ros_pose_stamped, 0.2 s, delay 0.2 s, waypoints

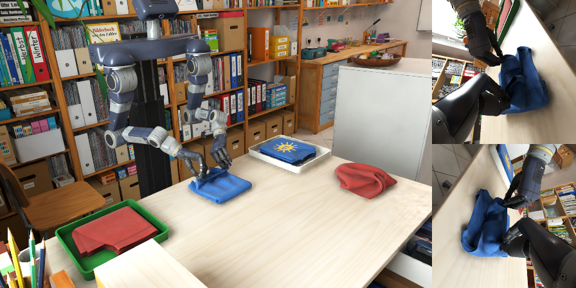R 421 -92 67, 53 -11 -84, 35 93 10, 0, tips 12 44 125, 17 55 125, 4 55 127, -13 47 122, -27 49 109. L 424 52 67, 53 8 -84, -30 95 -10, 0, tips 14 -38 125, 22 -50 126, 6 -50 127, -13 -47 122, -28 -49 109. Base. Camera 1386 -839 717, -69 61 -38, 68 74 -5
right_pose: {position: {x: 0.4208, y: -0.0924, z: 0.0673}, orientation: {x: 0.183, y: 0.943, z: -0.003, w: 0.280}}
right_gripper: {position: 0.0000}
right_thumb: {thumb_x: 0.0117, thumb_y: 0.0438, thumb_z: 0.1247}
right_index: {index_x: 0.0175, index_y: 0.0546, index_z: 0.1252}
right_middle: {middle_x: 0.0037, middle_y: 0.0552, middle_z: 0.1268}
right_ring: {ring_x: -0.0127, ring_y: 0.0466, ring_z: 0.1217}
right_little: {little_x: -0.0274, little_y: 0.0487, little_z: 0.1094}
left_pose: {position: {x: 0.4245, y: 0.0518, z: 0.0674}, orientation: {x: -0.163, y: 0.946, z: -0.006, w: 0.279}}
left_gripper: {position: 0.0000}
left_thumb: {thumb_x: 0.0142, thumb_y: -0.0382, thumb_z: 0.1254}
left_index: {index_x: 0.0223, index_y: -0.0499, index_z: 0.1256}
left_middle: {middle_x: 0.0059, middle_y: -0.0498, middle_z: 0.1266}
left_ring: {ring_x: -0.0127, ring_y: -0.0466, ring_z: 0.1216}
left_little: {little_x: -0.0275, little_y: -0.0487, little_z: 0.1092}
base: {forward: 0.0000, left: 0.0000, turn_left: 0.000}

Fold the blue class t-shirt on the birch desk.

right_pose: {position: {x: 0.4101, y: -0.0925, z: 0.0523}, orientation: {x: 0.182, y: 0.926, z: -0.009, w: 0.331}}
right_gripper: {position: 0.0005}
right_thumb: {thumb_x: 0.0190, thumb_y: 0.0777, thumb_z: 0.1076}
right_index: {index_x: 0.0199, index_y: 0.0372, index_z: 0.1178}
right_middle: {middle_x: 0.0047, middle_y: 0.0429, middle_z: 0.1212}
right_ring: {ring_x: -0.0127, ring_y: 0.0473, ring_z: 0.1210}
right_little: {little_x: -0.0271, little_y: 0.0495, little_z: 0.1094}
left_pose: {position: {x: 0.4140, y: 0.0522, z: 0.0519}, orientation: {x: -0.162, y: 0.931, z: 0.000, w: 0.327}}
left_thumb: {thumb_x: 0.0189, thumb_y: -0.0746, thumb_z: 0.1071}
left_index: {index_x: 0.0184, index_y: -0.0300, index_z: 0.1158}
left_middle: {middle_x: 0.0049, middle_y: -0.0372, middle_z: 0.1197}
left_ring: {ring_x: -0.0126, ring_y: -0.0464, ring_z: 0.1219}
left_little: {little_x: -0.0275, little_y: -0.0487, little_z: 0.1093}
base: {forward: 0.0006, left: -0.0001, turn_left: 0.000}
